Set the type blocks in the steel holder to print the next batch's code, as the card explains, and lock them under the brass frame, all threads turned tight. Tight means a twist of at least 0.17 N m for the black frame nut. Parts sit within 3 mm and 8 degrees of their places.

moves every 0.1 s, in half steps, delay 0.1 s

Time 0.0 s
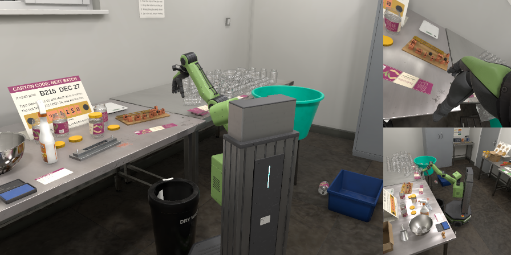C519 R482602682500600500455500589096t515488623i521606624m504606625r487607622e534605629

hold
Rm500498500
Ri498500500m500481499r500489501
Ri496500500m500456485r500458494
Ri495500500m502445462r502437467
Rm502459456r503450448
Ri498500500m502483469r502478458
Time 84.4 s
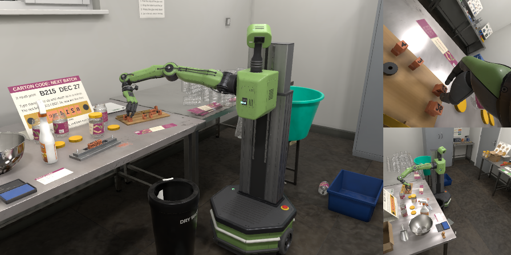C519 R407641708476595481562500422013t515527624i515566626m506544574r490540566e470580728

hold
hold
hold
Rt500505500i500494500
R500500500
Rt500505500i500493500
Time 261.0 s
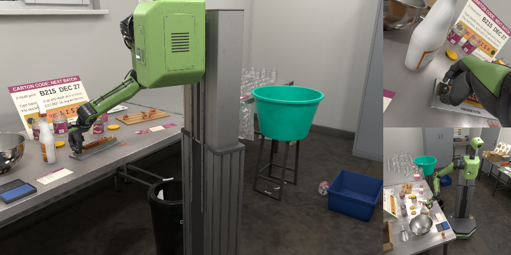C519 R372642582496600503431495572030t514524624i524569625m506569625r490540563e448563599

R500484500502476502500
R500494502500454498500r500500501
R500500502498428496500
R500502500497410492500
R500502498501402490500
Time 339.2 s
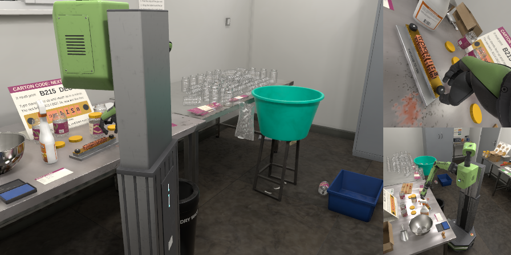C519 R399637628500598520400501495030t515524624i524569626m506569625r490540566e466531610

hold
hold
R502508502499500506500
R502518502500500512500
R504520499500500514500
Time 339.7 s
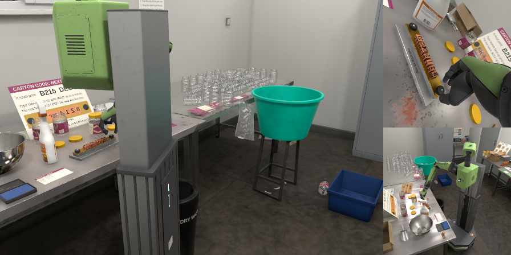C519 R399638628499598521400500495030t515524624i524569626m506569625r490540566e467533609

R502516500500500512500
R500512500499500508500
R500508498501500504500
R500504500500500502500
hold
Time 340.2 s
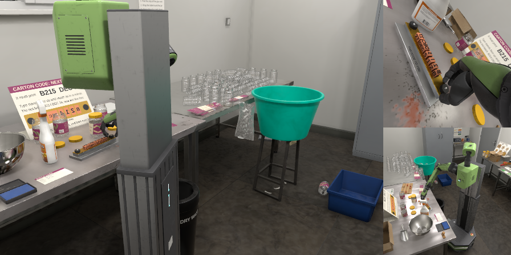C519 R399642628490597520401491495029t515524624i524569626m506569625r490540566e471541604

hold
R500500498
Rt500504500i500494500m500495500
R500500500498504500500
R500500500496510499500t500504500i500493500m500494500
R498502500492526497500t500499500i500493500m500494500
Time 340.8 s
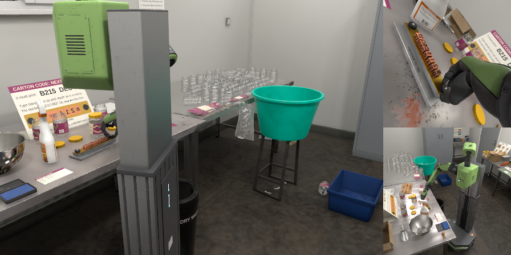C519 R399642628490598519401490497023t515527624i524565626m506565626r490540566e471542604

R498502502485546496500i499492499m500494500
R499504504479574497500i499492499m500500499
R501504506478596499500t500504500i499496499m500498499
R503502506482608504500t501511498i499496499m500495498r500501498
R505502505491610507500t502517496i498493497m499491497r500500497
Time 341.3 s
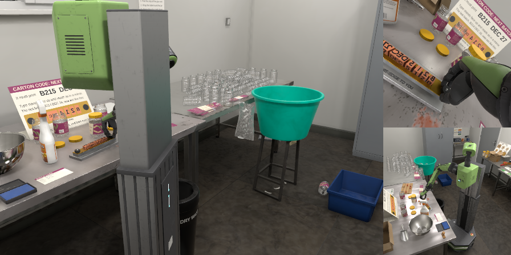C519 R398642628499600506417496556018t515527625i524558626m507562626r490540566e472543603

R504500503497610506500t501517495i498491496m499490496r500500497
R504500501501608506500i498490496r500500497
R502500500501610504500t505517495r500500497
R498498498501606504500t509516496i497487496m500492497r500500497
R496498499503592506500t513516496i497488496m500494497r500500497
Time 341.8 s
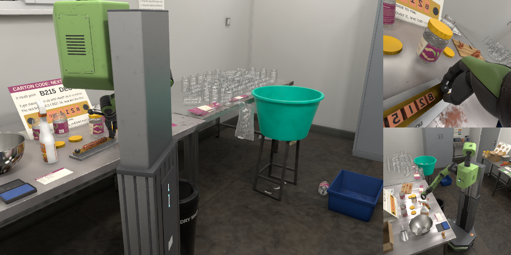C519 R400642628498600506504494600015t506529623i525561626m506559625r490540561e469563591

R494498497503572506500t511515496i497489496m500495497r500501497
R490498499502542504500m500497499r500501497
R486496502t512512497
Rm500499500r500501498
R486496502501498504500
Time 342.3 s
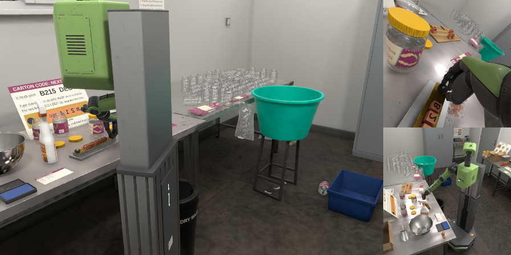C519 R401642628500600508547493588008t503534621i525561626m506553623r490541557e458574585

Rr500502499
hold
hold
R486496502
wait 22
Rt512509498
Rt511505500i498493498m500503501r500499502
Rt509496502i499502499m500511502r500497506
Rt508490503i500507500m500515503r500498506
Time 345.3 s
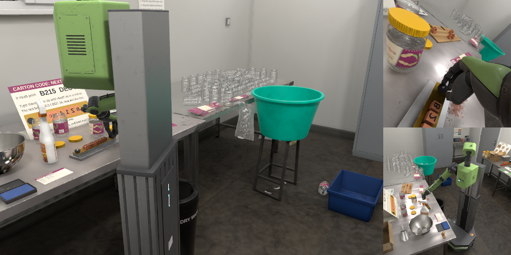C519 R400642628499600508546493588007t503535621i524561626m506554623r490543556e458574585

Rt509489503i500508499m500512502r500499506
Rt511488503r500499505
Rt515491502
Rt517493502i499500500r500500502
R488496503t520494502
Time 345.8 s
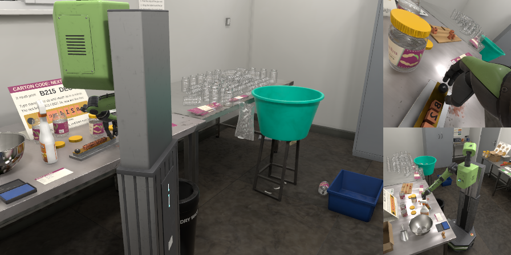C519 R400642628499600508546493589029t502526623i524570625m506569625r490540565e458574585

R488488503502500502500t522495502i500499500
R486480504504500501500t524495502
R485476506t521499501
R496480502504496499500t497503500
R500486500502476498500t489504500
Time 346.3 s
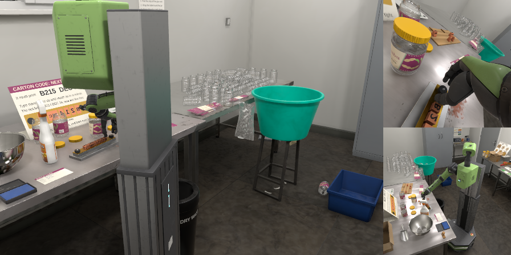C519 R398639628499600510546492589035t527519625i524569625m506569625r490540566e458573586

R504494499499454496500
R502500502497430494500t495502500
R500502502497410494500
R500502500496402497500
R498500496493402495500
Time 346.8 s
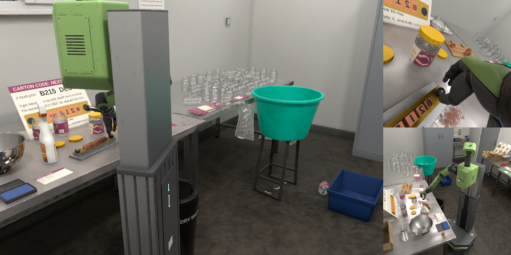C519 R399637629498600509498491600031t516524625i524569625m506569625r490540566e468561593

R498500498493402493500
R498502498495402489500
R498502498498402486500
R498498498504404487500
R500498498511416491500
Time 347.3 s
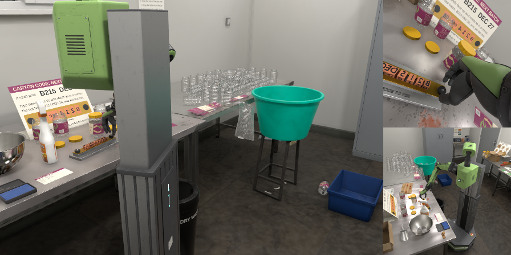C519 R399638628502600504420499559030t515524625i524569625m506569625r490540566e469536607

R502498498515430494500
R502498498510460497500
R502498500504486499500
R500500500
hold
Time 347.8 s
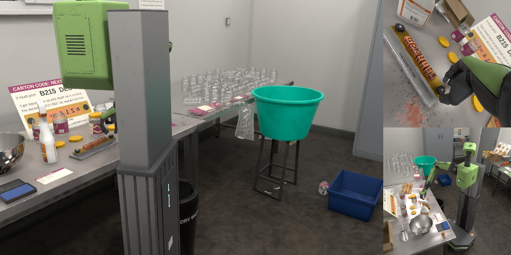C519 R399637628503599514401501512030t515524625i524569625m506569625r490540566e466532610

hold
R500506500501502504500
R500516500501500510500
R500518498501500510500
R502516498501500508500
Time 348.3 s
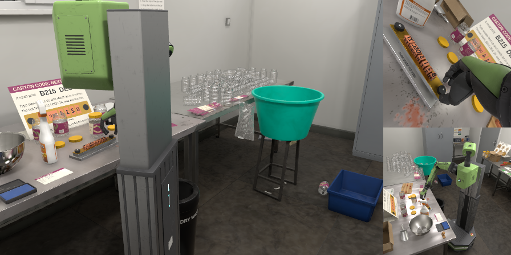C519 R399639628499599515401498513030t515524625i524569625m506569625r490540566e468535608

R500512500501500506500
R500510500
R498504500500500502500
hold
R500500500
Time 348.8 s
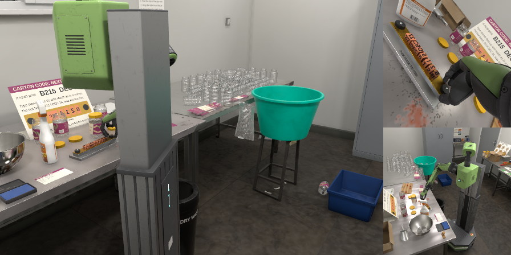C519 R399642628495599515401493513030t515524625i524569625m506569625r490540566e471541604

hold
Rt500505500i500497500m500495500
R500500500500504500500t500506500i500496500
R500500500498510498500t500506500i500496501m500495500
R498500500492528499500t499506499i500496500m500495499
R498500502488546500500t500501500i500495500m500497500
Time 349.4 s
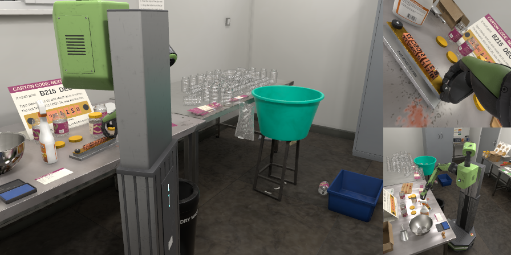C519 R399642628496599514402493519021t515528625i524565626m506565626r490540566e471541604

R498500502486560502500i500494500m500499500
R498500502486568504500t501503499i500499499m500499499
R500500502491574505500t502514496i499497498m500494497r500500499
R500500500495574505500t503523493i498493497m500490496r500500497
R500498500499572504500i498491497
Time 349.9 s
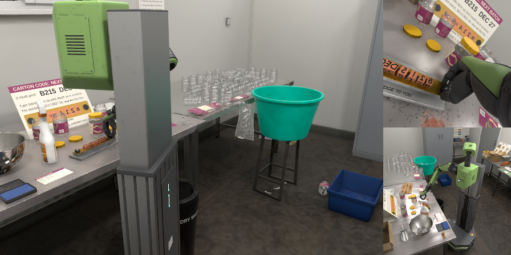C519 R399642628499600504430496571017t515530624i524562625m506563625r490540565e472545602

R500498500501564504500t503523492i498489497m499489496r500500497
R498498500500540502500t505526490i498488496m499487494r500500497
Rt508527490i498487496
Rr500500497
Rt510527489
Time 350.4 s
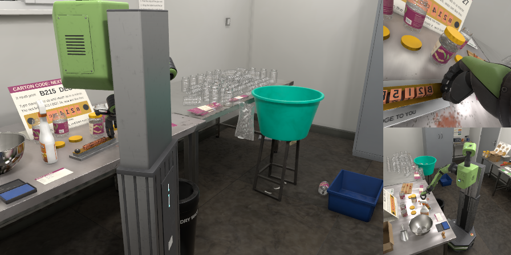C519 R399642628498600504461495592016t510531624i525562625m506563625r490540561e472555596

Rt511527489r500501497
R498498500500502500500
Rt506514496i498494498m500493497r500500499
Rt499500500i500499500m500499500r500499502
Rt500498500i500501500m500501500r500499502
R500498500t500497500i500503500m500503500
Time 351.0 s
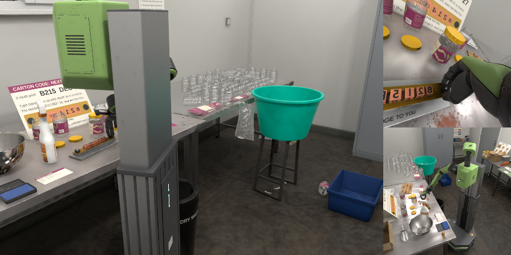C519 R399642628498600504461495592018t510530624i525562626m506564626r490540559e472555596

Rt500496500i500504500m500504500
Rt501494500i500506500m500506500r500500502
Rt503496500i499504500m500503500r500500504
Rt504498500r500500505
Rr500500504
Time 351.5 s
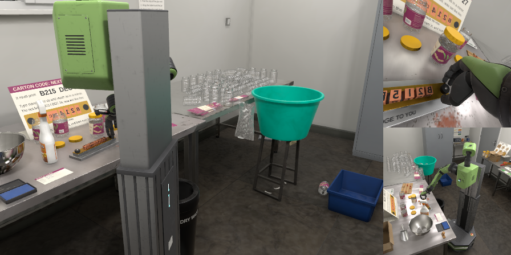C519 R399642628498600504462495592030t512524624i525569626m506570625r490540562e472555596

hold
R500492500t501500500
R500482500502500502500r500500501
R500480500500488500500
R500490500500464498500
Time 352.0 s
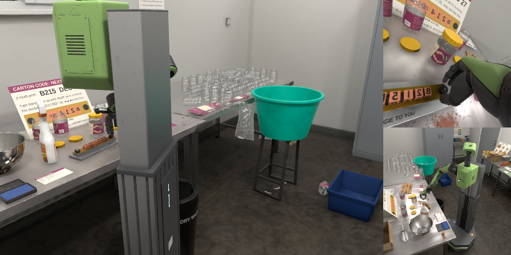C519 R399639628497600505461494592030t514524624i524569625m506570625r490540566e472553597

R500500500499442494500
R500502500499428492500
R500500500503420490500
R500498498507418491500
R499498496511424493500
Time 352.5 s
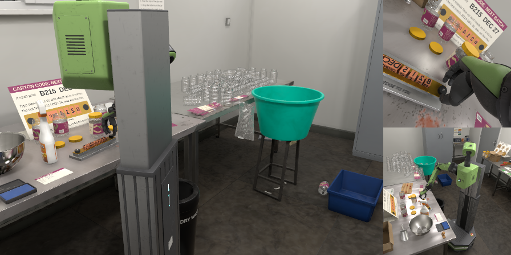C519 R399639628502600506415498553030t515524624i524569625m506570625r490540566e470539605

R501498496514432496500
R502502498512452500500
R502510500507478505500
R502516500503496508500
R502514498501500506500
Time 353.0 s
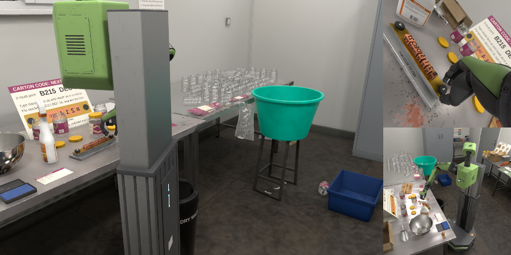C519 R399640628497599515401495512030t515524624i524569625m506570625r490540566e469537607

R502508498501502504500
R498504498
hold
R500500500
hold
Rt500504500i500494500m500495500
hold
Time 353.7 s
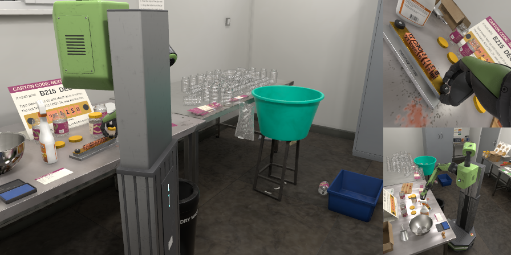C519 R399642628495599516401493513030t515524624i524569625m506569625r490540566e471541604

Rt500504500i500494500m500495500
Rt500504500i499494500m500495500
Rt500504500i499494500m500495500
Rt500501500i499498499m500499499
Rt501511497i499494497m500495497r500500499
Rt503521493i498490496m500491495r500500497
Rt503523492i498488496m500489495
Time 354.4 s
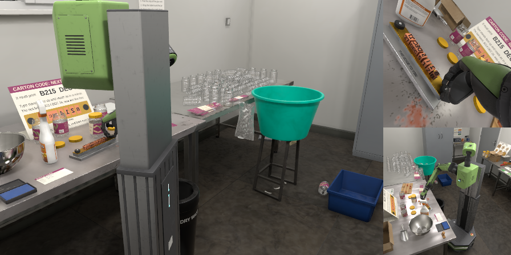C519 R399642628495599516401493513019t514529624i524562626m506563625r490540566e471541604

Rt502518494i498490497m499491496r500500497
R500500500498506500500i498489496r500500497
R500500502494522499500
R498500502490538499500r500500497
R498500502486552500500t502519494m500490496
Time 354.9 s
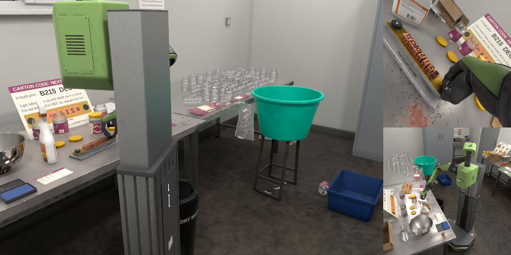C519 R399642628496599514402494520016t515531624i524562625m506563625r490540561e471541604

R498500502488560502500t502517495i499490497m500492497r500501497
R500500502490562503500t502516495
R500498502493562505500t502518494m500492497r500501498
R500500500497560504500r500501499
R500500500499560504500r500501499
